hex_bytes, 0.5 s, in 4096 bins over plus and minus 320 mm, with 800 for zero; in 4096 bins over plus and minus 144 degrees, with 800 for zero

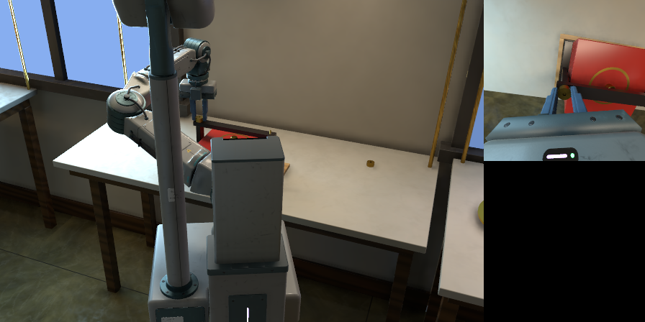R -137 740 1568, 0 100 -1, 99 0 -14, 25. Base. Camera 939, 0 50 87, 100 0 0

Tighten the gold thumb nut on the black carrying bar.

800800800800800852DE1800800800
